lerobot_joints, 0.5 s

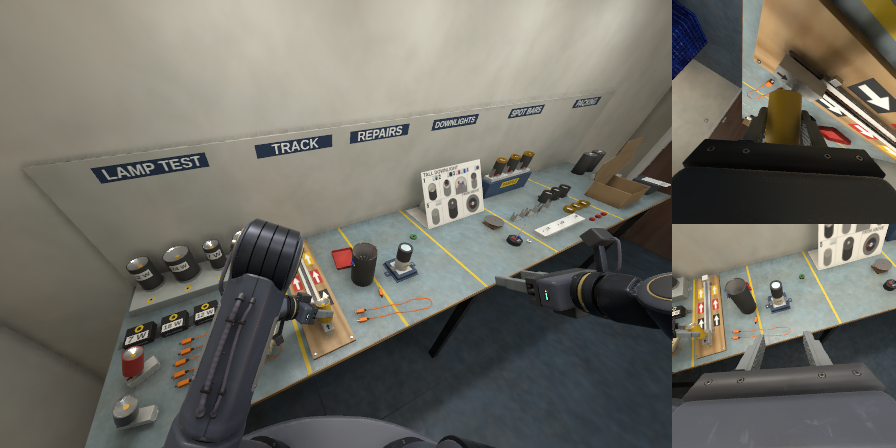R joints 8 -25 -21 116 12 44 124, 359 -383 382, 72 15 -67, 20 -98 0, 55. L joints -35 59 -48 120 -73 -64 55, 449 39 97, 31 -72 -62, 66 63 -40, 45. Torso joints 529. Base. Camera 57 -1 774, 78 0 -63, 0 -100 0
{"right_j1.pos": 7.7, "right_j2.pos": -25.1, "right_j3.pos": -21.1, "right_j4.pos": 116.1, "right_j5.pos": 11.6, "right_j6.pos": 44.1, "right_j7.pos": 123.8, "right_grip.pos": 50, "left_j1.pos": -35.4, "left_j2.pos": 58.7, "left_j3.pos": -48.3, "left_j4.pos": 120.0, "left_j5.pos": -72.9, "left_j6.pos": -64.5, "left_j7.pos": 54.7, "left_grip.pos": 41, "t1.pos": 528.5, "forward.pos": 0.0, "left.pos": 0.0, "turn_left.pos": 0.0}

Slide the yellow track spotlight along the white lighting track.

{"right_j1.pos": 7.7, "right_j2.pos": -25.1, "right_j3.pos": -21.0, "right_j4.pos": 116.1, "right_j5.pos": 11.6, "right_j6.pos": 44.2, "right_j7.pos": 123.8, "right_grip.pos": 50, "left_j1.pos": -33.9, "left_j2.pos": 58.9, "left_j3.pos": -48.6, "left_j4.pos": 117.1, "left_j5.pos": -75.0, "left_j6.pos": -64.3, "left_j7.pos": 56.9, "left_grip.pos": 32, "t1.pos": 528.4, "forward.pos": 0.0, "left.pos": 0.0, "turn_left.pos": 0.0}
